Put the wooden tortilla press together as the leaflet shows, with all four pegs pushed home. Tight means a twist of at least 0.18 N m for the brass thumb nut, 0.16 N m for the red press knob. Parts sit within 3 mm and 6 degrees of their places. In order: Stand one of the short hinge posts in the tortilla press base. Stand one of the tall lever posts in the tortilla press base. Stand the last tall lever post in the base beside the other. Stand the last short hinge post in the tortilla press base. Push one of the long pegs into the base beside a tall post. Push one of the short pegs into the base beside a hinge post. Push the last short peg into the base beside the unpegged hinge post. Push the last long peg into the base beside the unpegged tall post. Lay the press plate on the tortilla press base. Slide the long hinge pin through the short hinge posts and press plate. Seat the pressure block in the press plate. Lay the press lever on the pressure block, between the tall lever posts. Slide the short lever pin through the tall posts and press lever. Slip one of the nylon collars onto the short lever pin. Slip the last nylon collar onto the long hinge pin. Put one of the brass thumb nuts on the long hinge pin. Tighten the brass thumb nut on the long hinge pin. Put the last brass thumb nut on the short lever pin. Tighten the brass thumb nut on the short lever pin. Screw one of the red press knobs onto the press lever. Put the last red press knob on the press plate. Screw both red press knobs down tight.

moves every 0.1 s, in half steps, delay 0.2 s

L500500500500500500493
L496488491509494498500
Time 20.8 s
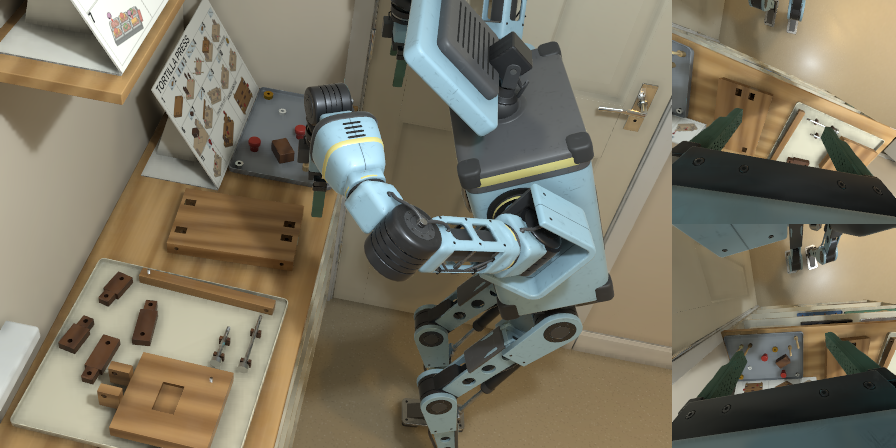C545 R560763637500600499499499400110e619699687 L519778548501600500499500400110e550736478

L492468477522486496483
L485464458534472491500
L477474442543458487487
L472494430546448486500
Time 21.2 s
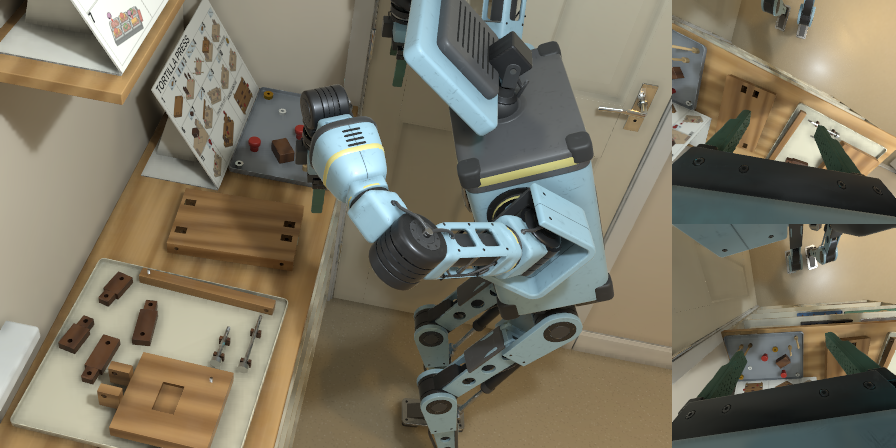C545 R560763637500600499499499400110e619699687 L517774545502599512507511401089e552737474

L471514425541442487487
L470536423535438485500e565548425
L470554421529438485490
L472568423522440488500
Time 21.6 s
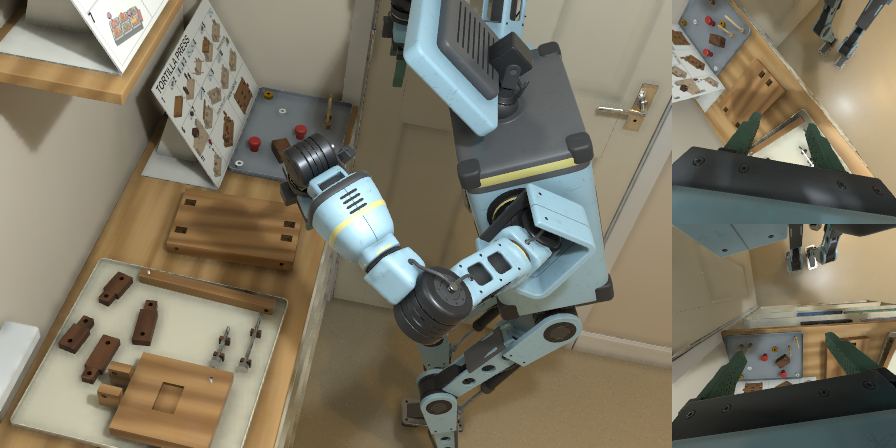C545 R560763637500600499499499400110e619699687 L511774529501590544548538421063e563747457

L475580426518442488496
L482578439511454491500
L488568455506468493500
L493544473503480497500
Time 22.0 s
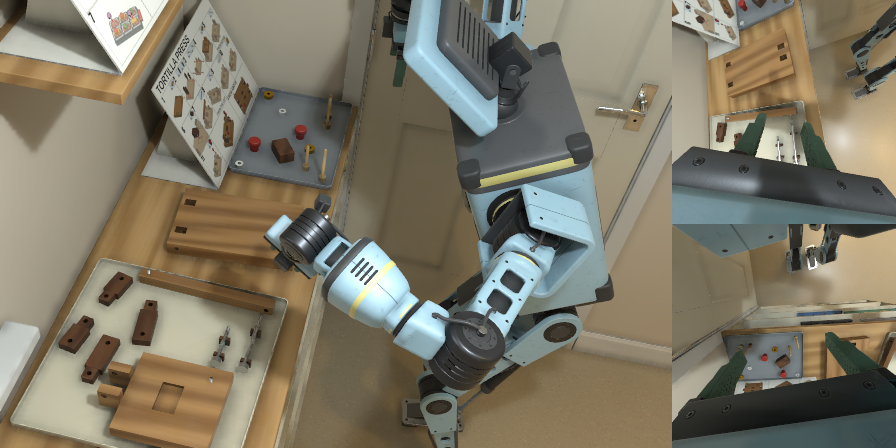C545 R560763637500600499499499400110e619699687 L505790512486582555580542457049e577758444

L496518491
hold
hold
L500500500
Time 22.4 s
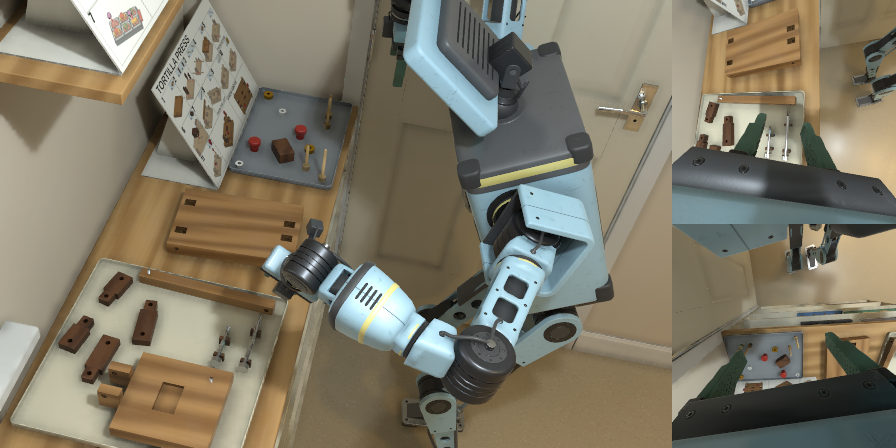C545 R560763637500600499499499400110e619699687 L504798508482582555586541468049e582763441

B500501499
B501505496
B503509491
B504514487
B505518483
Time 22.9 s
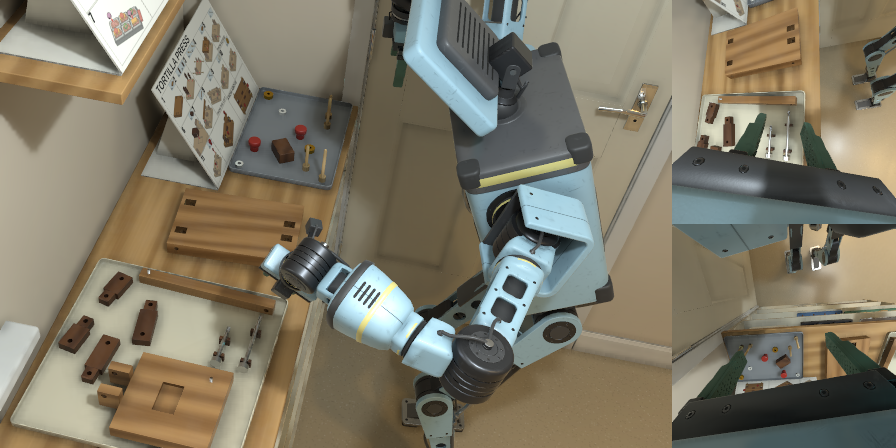C545 R561763637500600499498499400110e619699686 L503798508482582555585541467049e581763440

B506522479
B507525476
B508528473
B509531471
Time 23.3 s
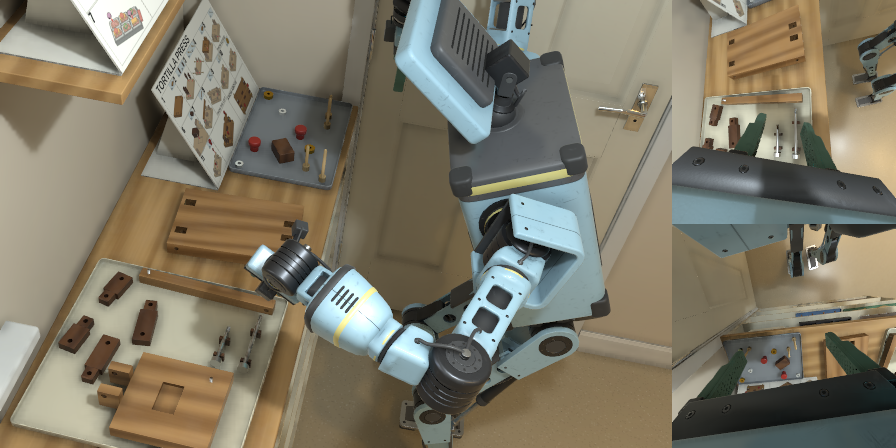C545 R561763633500600499494499400110e622699679 L498798507485582555584541463049e571763435

B510533469
B511535467
B511536465
B511536465
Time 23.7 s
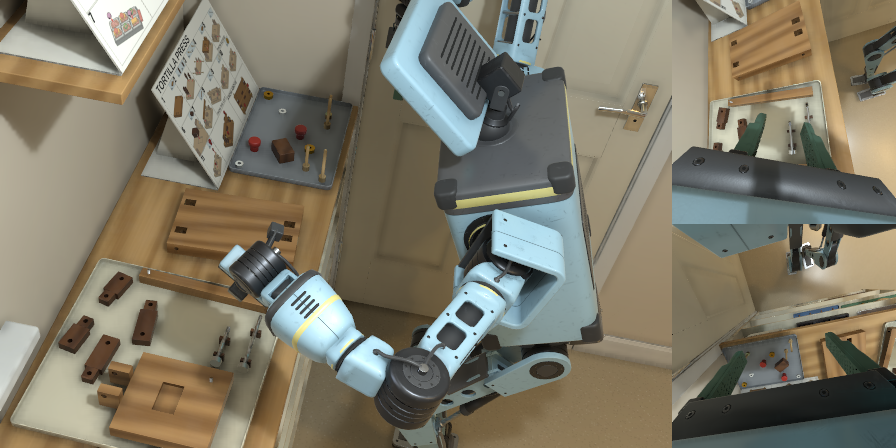C545 R562763625500600499485499401110e627699666 L487798505490582557580541456049e555763428

B511536465
B511536466
B510535467
B510533468
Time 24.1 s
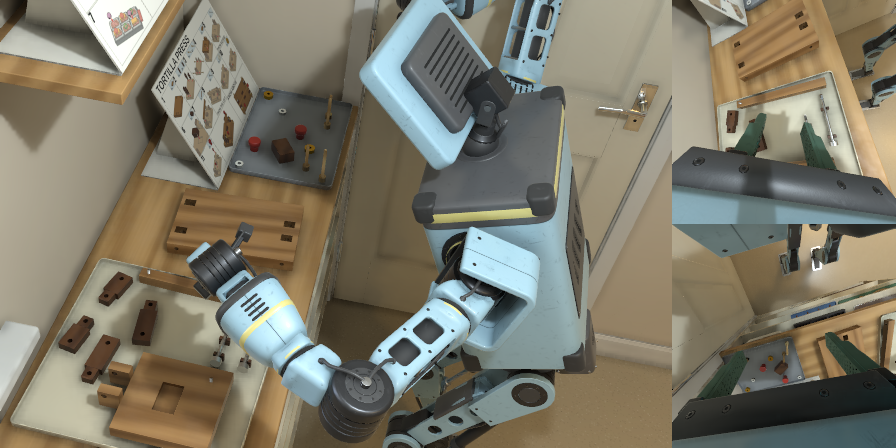C545 R562763616500600499474499403110e631699650 L475798505496582557575541448049e533763421

B509530470
B508528473
B507525476
B507522479
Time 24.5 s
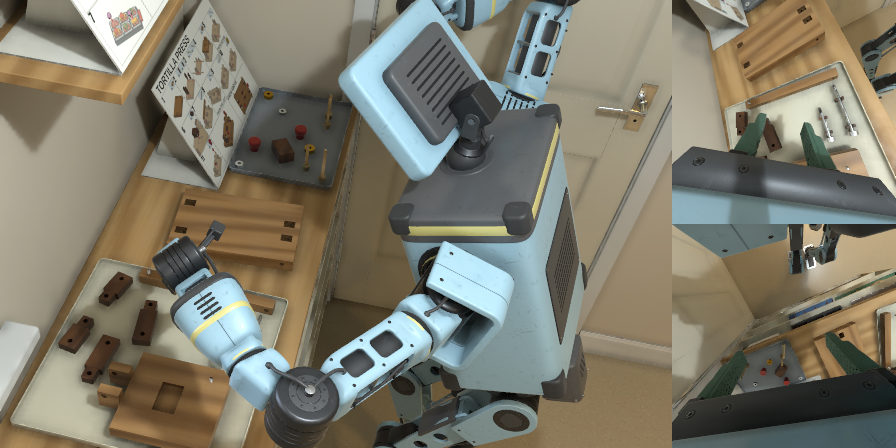C545 R561763607500600499464499407110e633699635 L462798506502582558569540440049e513763417

B505518483
B504514487
B503509491
B501505495
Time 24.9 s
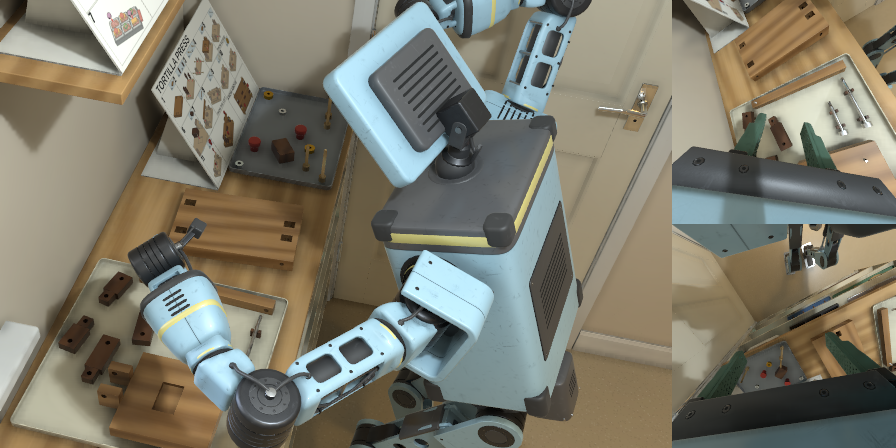C545 R560763602500600499458499409110e634699625 L455798507506582557565540436049e500763415

hold
hold
hold
hold
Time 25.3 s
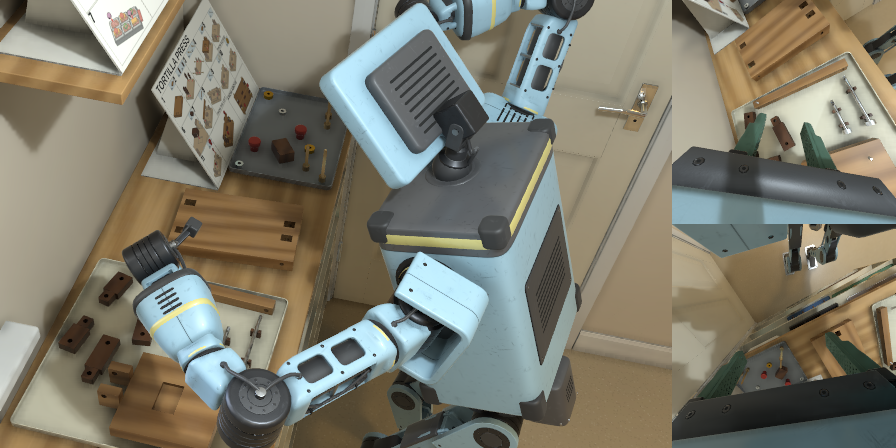C545 R560763601500600499457499410110e634699622 L454798508507582557564541435049e496763415

hold
hold
hold
hold
R499500502
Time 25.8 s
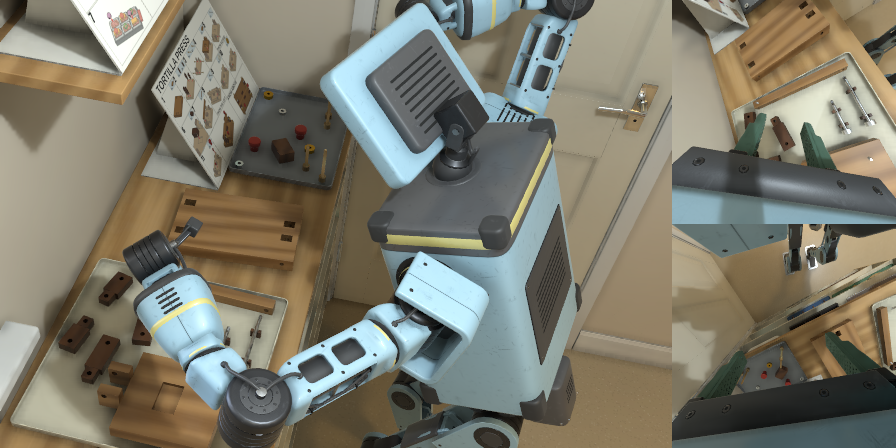C545 R560763601500600499457499410110e634699622 L454798508506582557564541435049e496763415

R500498508499504502500
R500496515498508506500
R502494523498512508500
R503494532495518509500e524524526
R504494538495522511500e528532533
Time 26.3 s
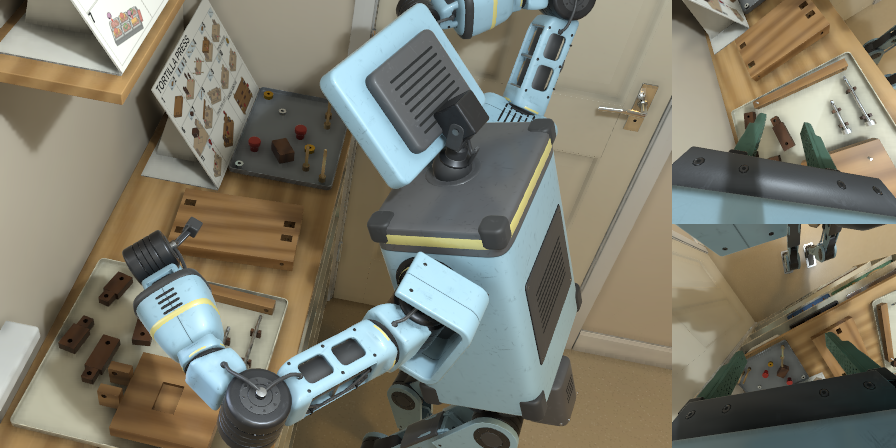C545 R560762603498600499454498411110e636700623 L454798508506582557564541435049e496763415

R502496544494524513500e532538532
R505498549492526512500e536544535
R506502554490530514500e537552539
R505506555487532515500e536558541
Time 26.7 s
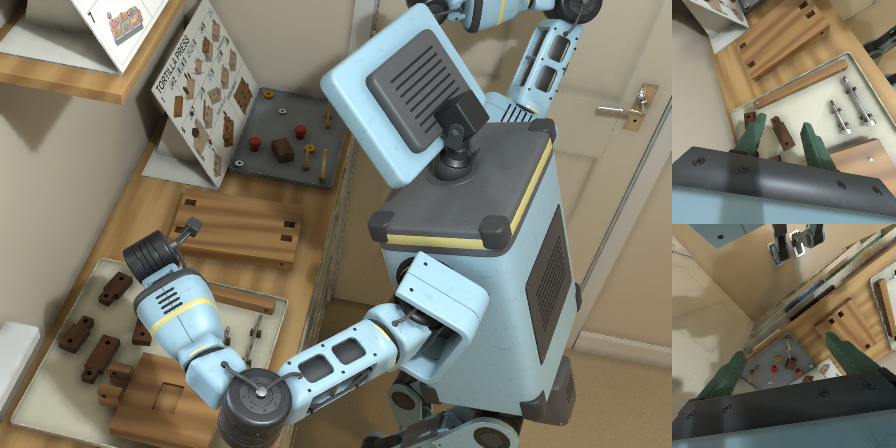C545 R560761610491599496443492418110e642707629 L454798508506582557564541435049e496763415

R503512557485532515500e533566545
R501520556484534512500e526574547
R497528555482534512500e520580545
R494532550480532511500e514584546
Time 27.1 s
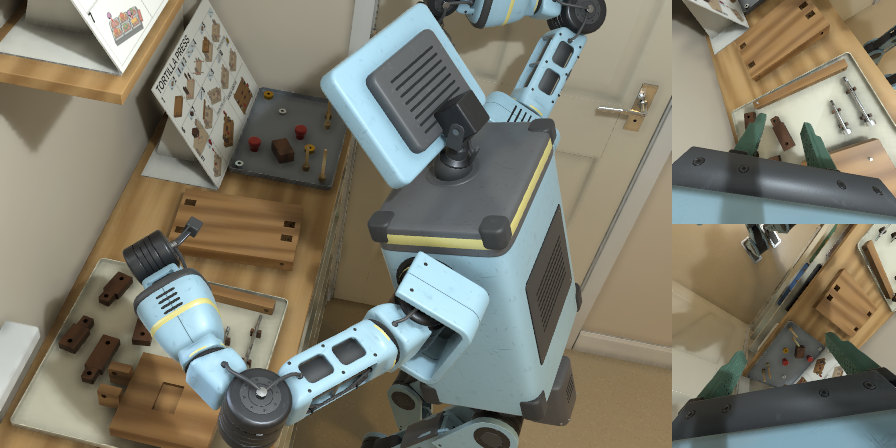C545 R562762624477597490426476437110e650720639 L454798508506582557564541435049e496763415

R487538544481530509500e504586545
R481546538479530507500e494590544
R473550528478528504500e484594543
R465550519479526502500e472590540
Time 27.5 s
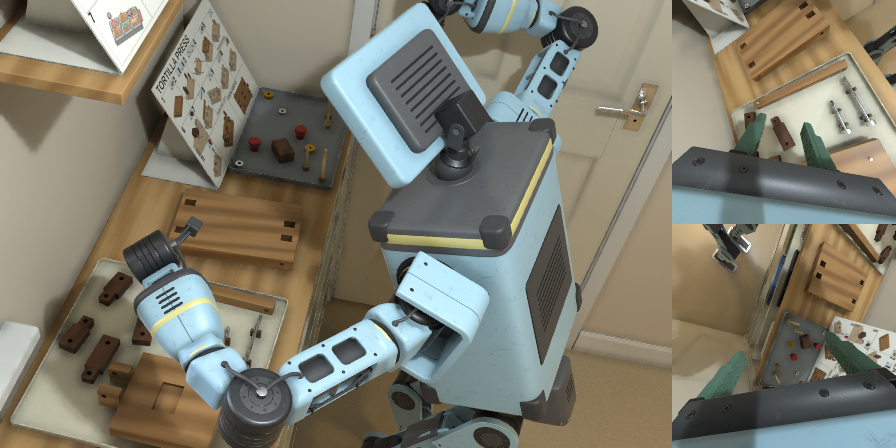C545 R560769635465592483416461462110e653739649 L454798508506582557564541435049e496762415

R458554509479522500500e461588537
R452552499481518501500e453582533
R449550490482516499500e446580528
R445546482484514498500e442572523
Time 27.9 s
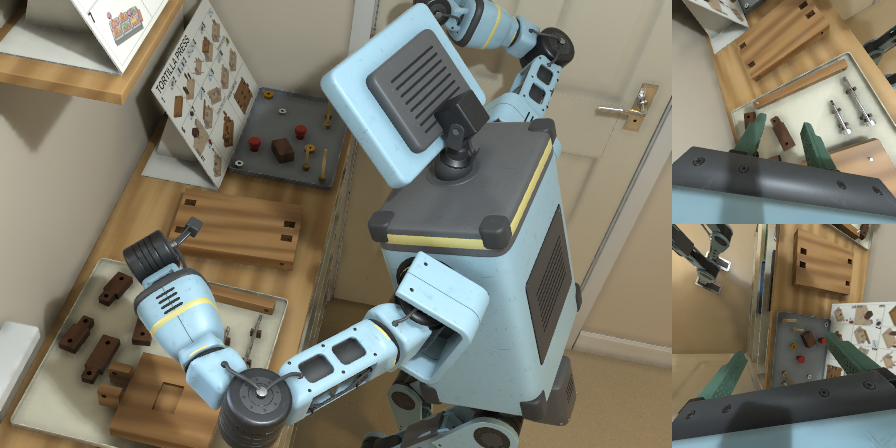C545 R553781640459588474412455487110e647760658 L454798508506582557564541435049e496763415

R441542473486512498500e435560517
R441536467488510497500e430554513
R444530463490508497500e433544508
R449526461493506496500e436536505
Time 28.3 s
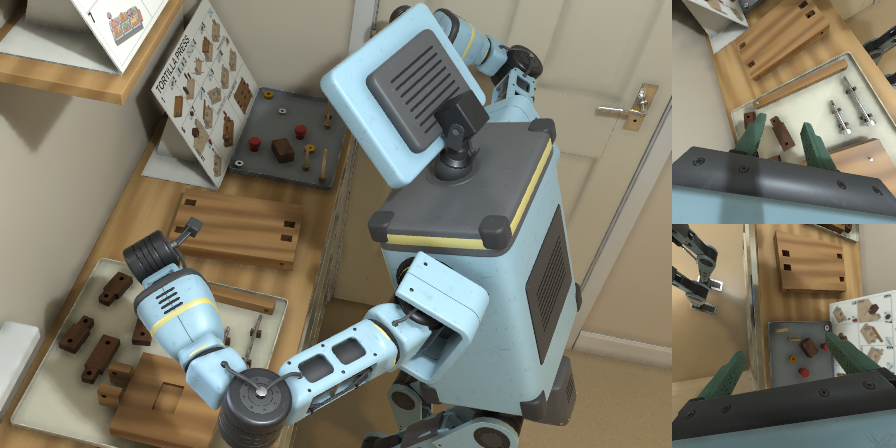C545 R541791636458585468410456502110e634776663 L454798508507582557564540435049e496763415

R453522460493504496500e441530502
R457518463495504496500e444524501
R460514464e449520498
R468510466498502499500e455516496
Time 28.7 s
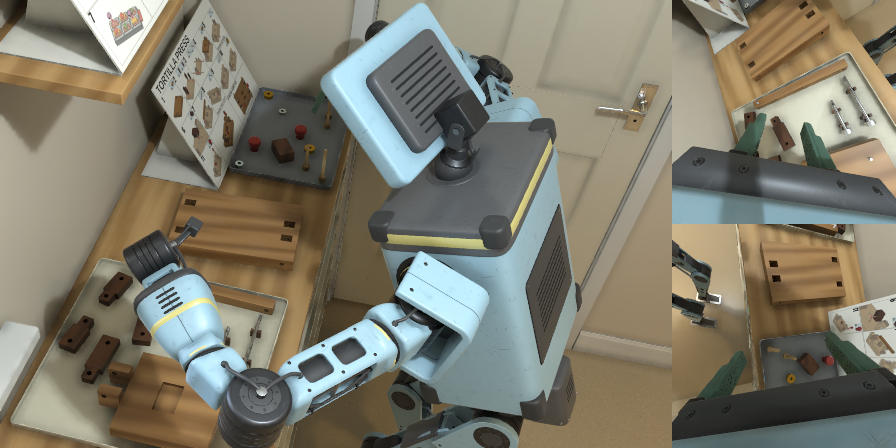C545 R529797627459584464409459509110e619784665 L454798508506582557564541435049e496762415

R475508472498502499500e466508496
R481508480
R487502486
R496500493500500500500
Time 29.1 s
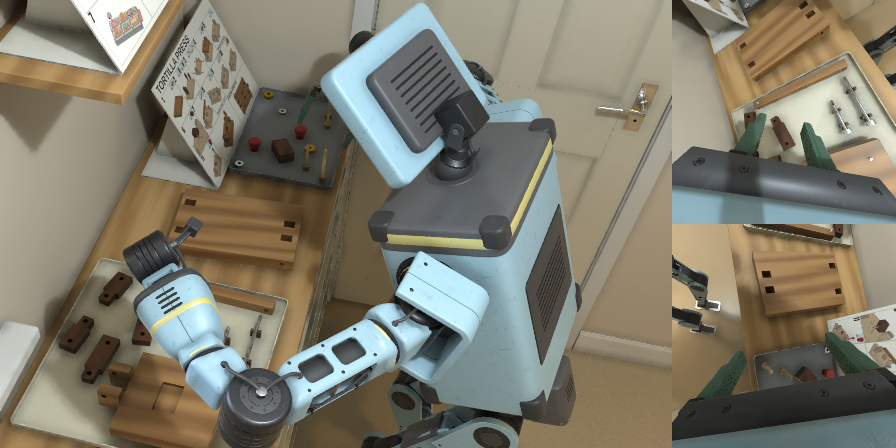C545 R521800620459584463409461512110e609788664 L454798508506582557564540435049e496763415

R499500498
hold
R500500500
hold
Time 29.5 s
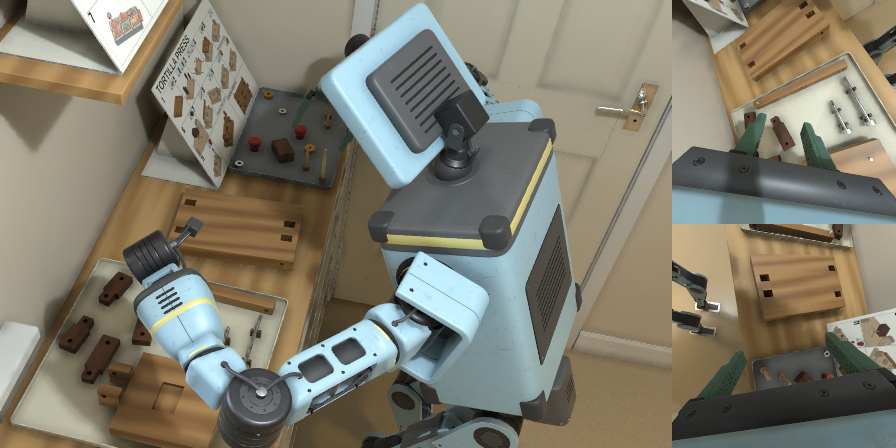C545 R520801618460584463409461512110e606788664 L454798508506582557564541435049e496763415

L495504505496498501500
L481520517483492501500
L464536531468486501500
L448548544454480501500
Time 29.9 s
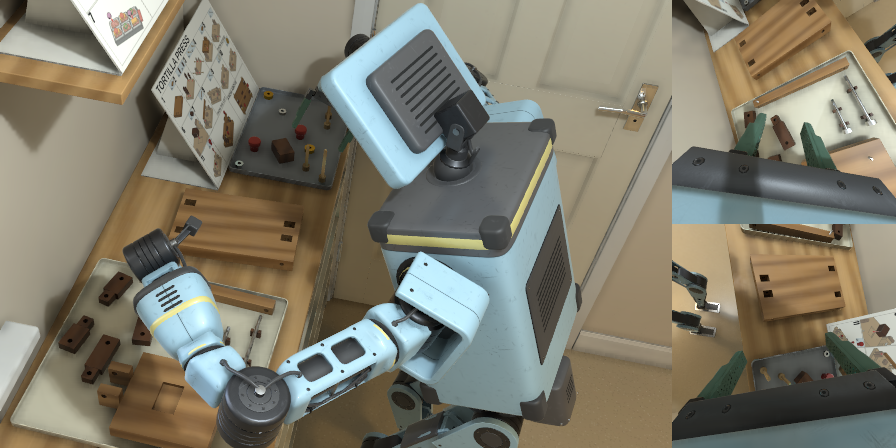C545 R520800618460584463409461512110e606788664 L453799509505583555565539435049e496762415

L438554551446474506500
L435556554445472509500e445470642
L435556552445470511500e458474656
L434552550446470514500
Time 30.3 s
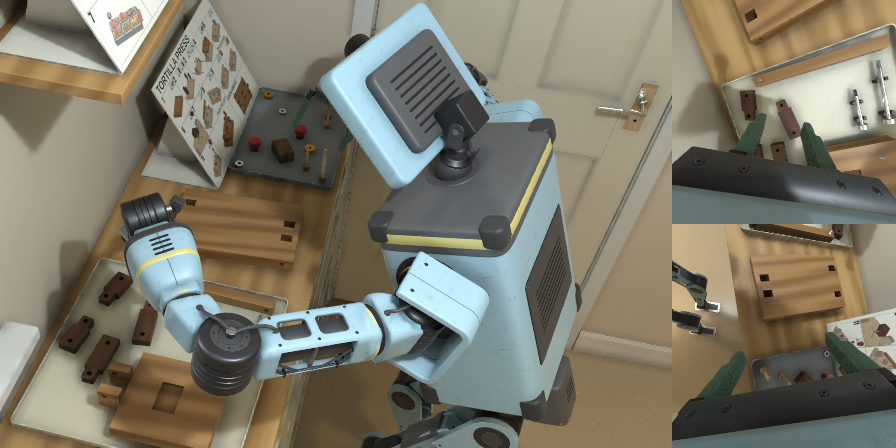C545 R520801618460584463409461512110e606788664 L441810519497597523575517436049e484758435

L438550549450474515500
L451546540459478513500
L460538532467482514500
L465536528471486513500
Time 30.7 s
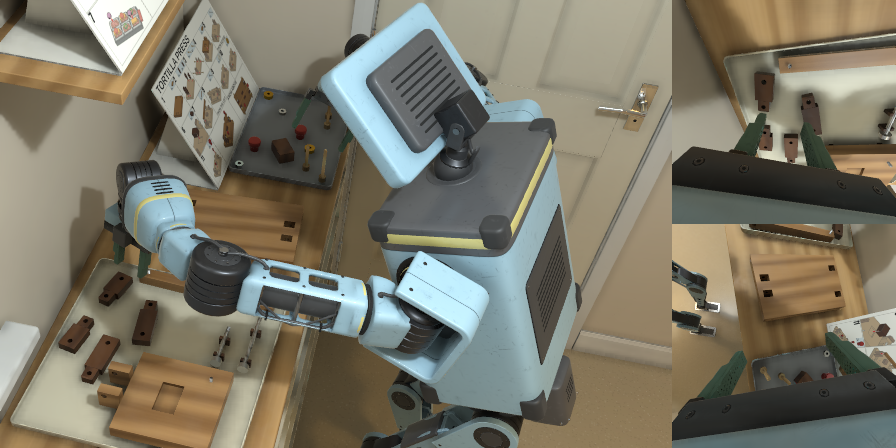C545 R520801618460584463409461512110e606788664 L428822530488598483586502449049e477756471

L475538522478490510500
L485536515486494506500
L493522504
hold
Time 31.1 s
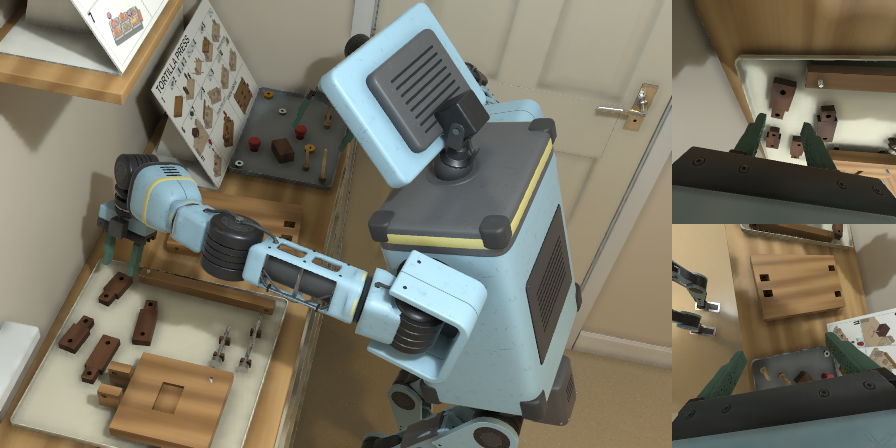C545 R520801618460584463409461512110e606788664 L422830535483591463591500458049e481765497

hold
hold
L498516501
L495530503499500502500
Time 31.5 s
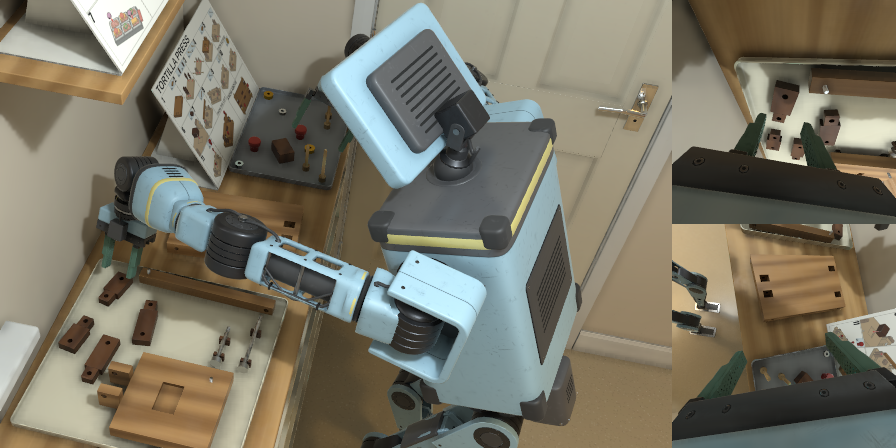C545 R520800618460584463409461512110e606788664 L421832535483591462591500458049e483768501

L495542503
L493544502
L498540501500502500500
L499530502500502500496
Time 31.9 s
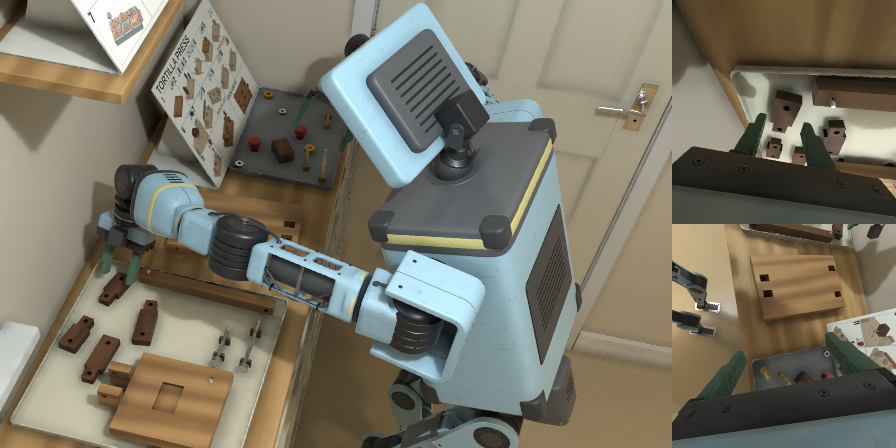C545 R520801618460584463409461512110e606788664 L420839536482591462591500458049e484772503

L498518499
L500510500500500500460
L498504499500500500460
L500504500500500500490
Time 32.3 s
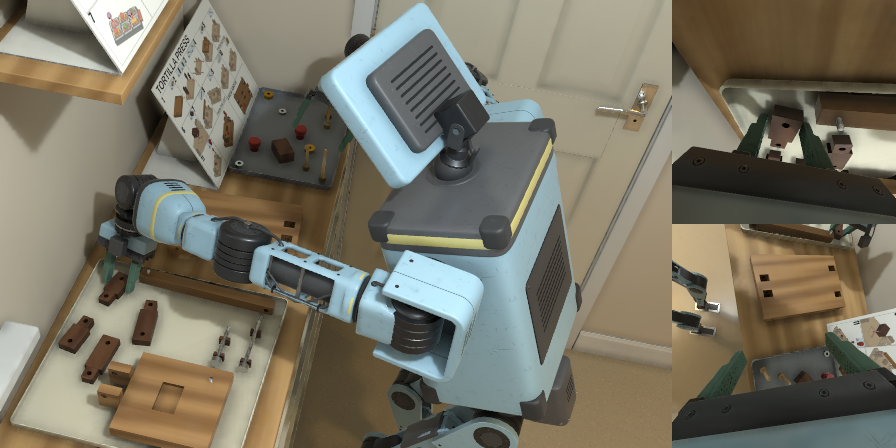C545 R520800618460584463409461512110e606788664 L420845536482591462590500457038e485777506

L500504500500500500490
L500504500500500500490
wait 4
L501480498
L501456502502500501500
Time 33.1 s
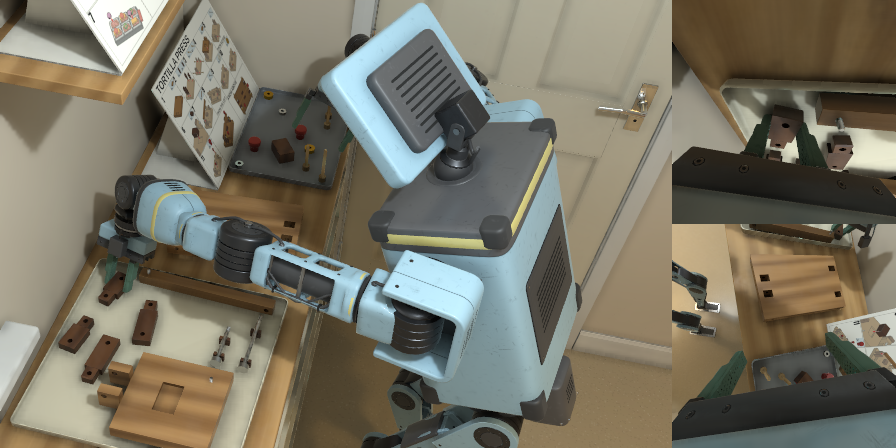C545 R520801618460584463409461512110e606788664 L420845536482590462590500457035e486777506

L508432517515498500500
L519428535528496497500
L527442558543494496500
L537466575556492493500
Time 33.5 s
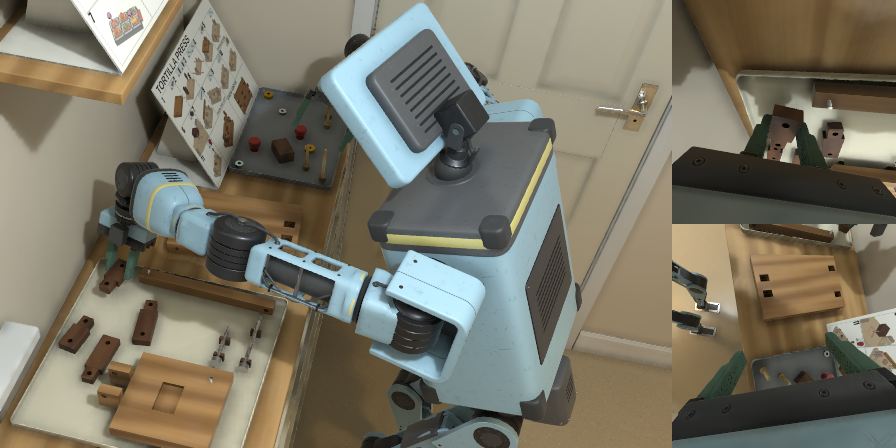C545 R520800618460584463409461512110e606788664 L421834539482593468591503458035e483770501

L539478582561492490500
L539478584562492488500
L541478584562492486500
L541476582563492484500
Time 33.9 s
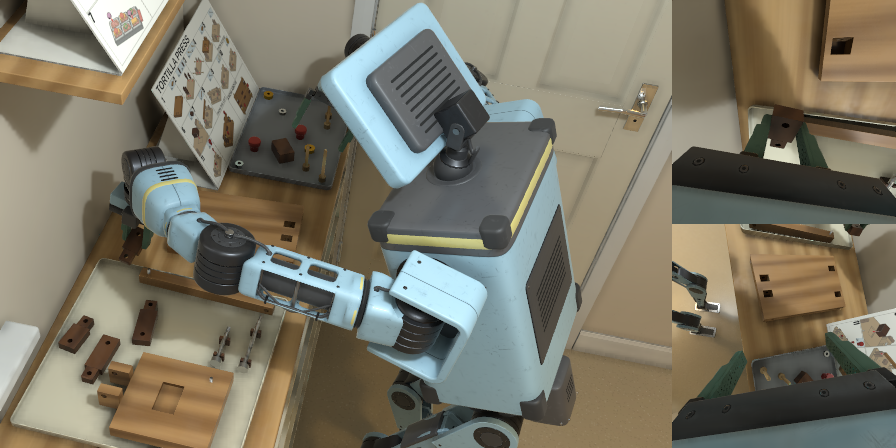C545 R520801618460584463409461512110e606788664 L429826555488599507593514467035e479763488

L541476582561492482500e493528460
L541474582561492482500
L541474582560494480500
L540474580560496478500
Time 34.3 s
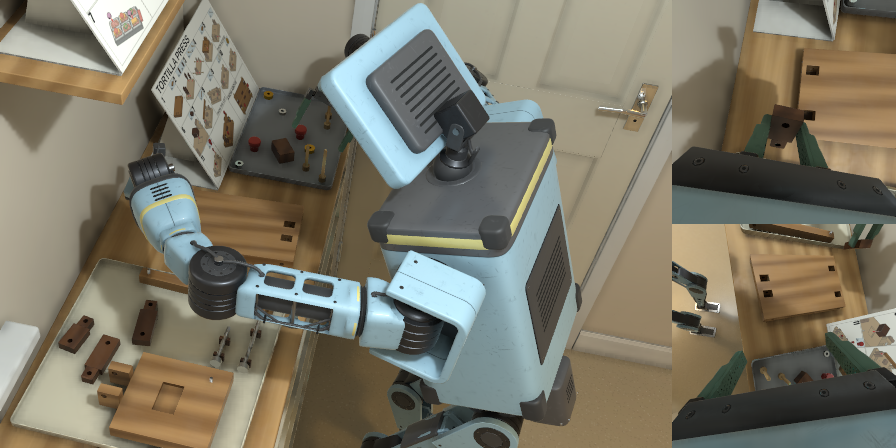C545 R520801618460584463409461512110e606789664 L437821571496589545597515479035e477767478

L540480580560498478500
L537490575556498478500
L527510551540498484500
L513526527522498490500
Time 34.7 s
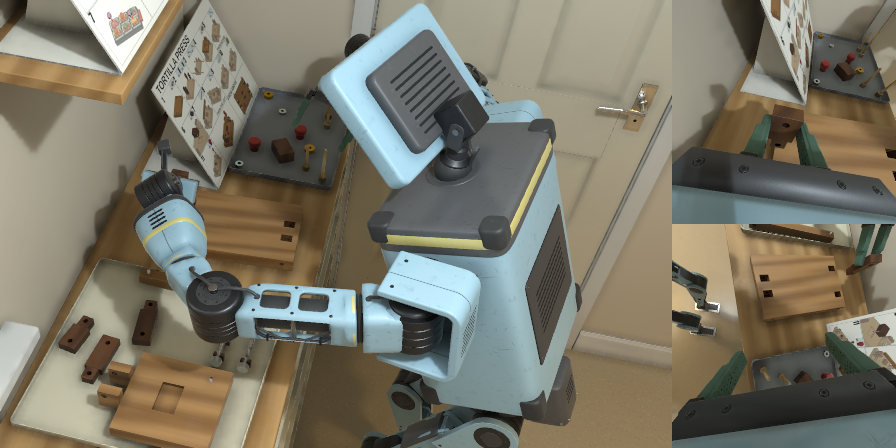C545 R520800618460584463409461512110e606789664 L447815590508556582599505488035e477780475

L506522510510500494500
hold
hold
hold
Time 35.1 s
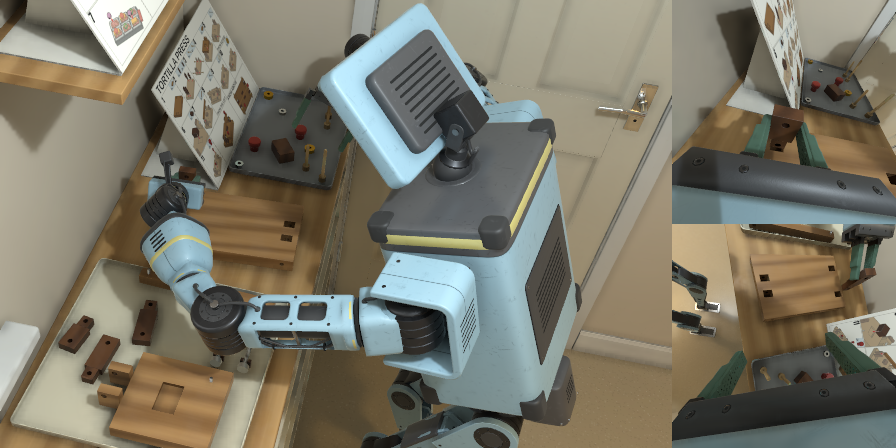C545 R520800618460584463409461512110e606789664 L450819596510542590599499489035e480792477

L503514505
L504524509
L504530509
L503528505
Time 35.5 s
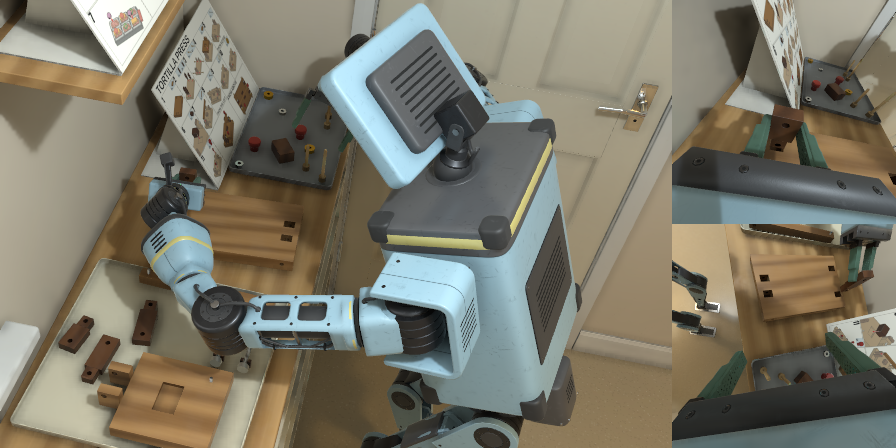C545 R520800618460584463409461512110e606789664 L450821596510543590599500489035e480793478

L501530502
L499528502
L500530500
L500528500
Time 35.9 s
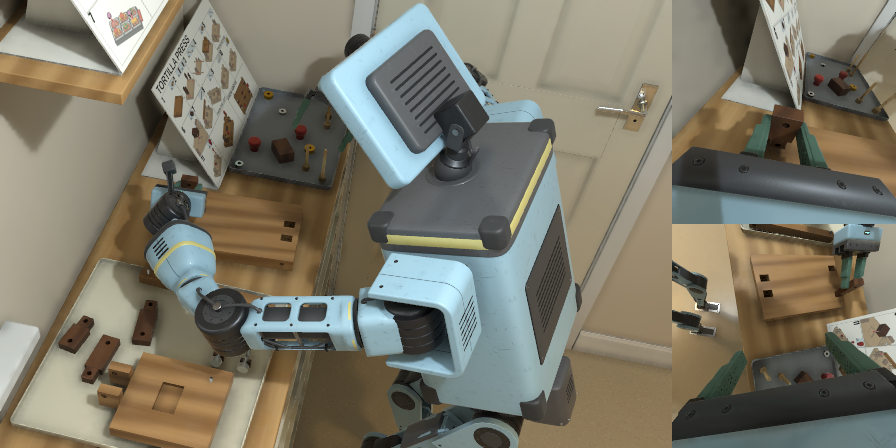C545 R520800618460584463409461512110e606789664 L451827597510543590599500489035e481796480

L500518500
hold
hold
L518502501500504500500
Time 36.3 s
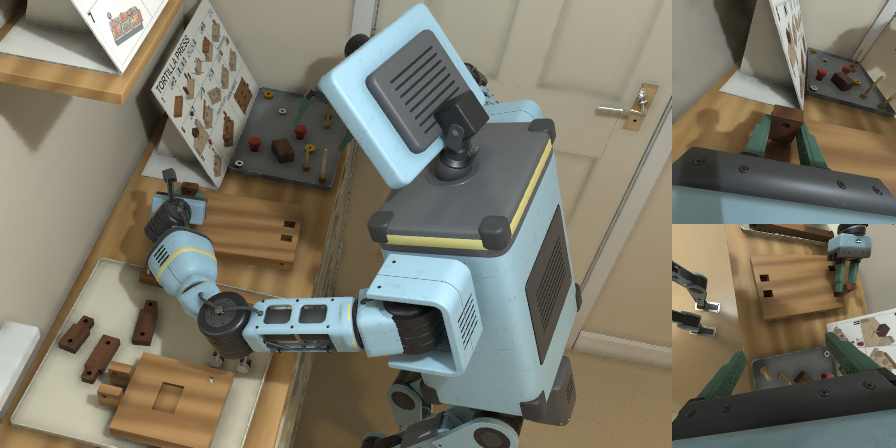C545 R520800618460584463409461512110e606789664 L451832597510542590599499489035e482799481

L535502502500508500500
L549502503499512498500
L553502503499514498500
L562502503497516495500
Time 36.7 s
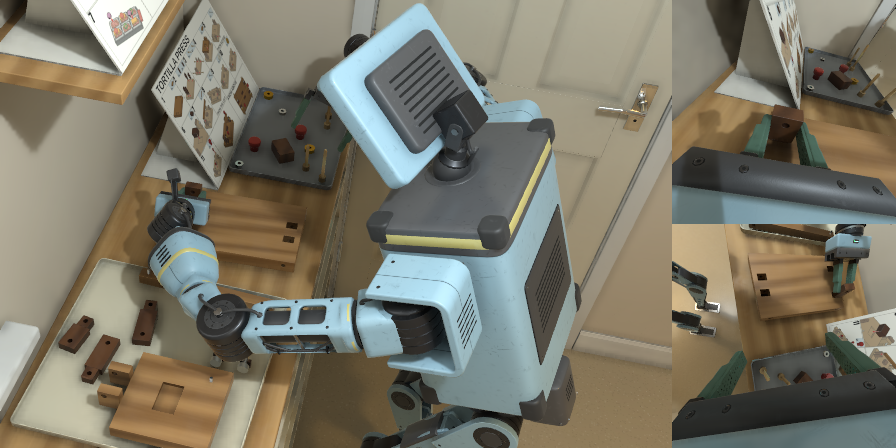C545 R519801618460584463409461512110e606789664 L453831598511542590599501488035e482800480

L562504503497516495500
L549502502499514498500
L547504503499514498500
L549504503499514498500
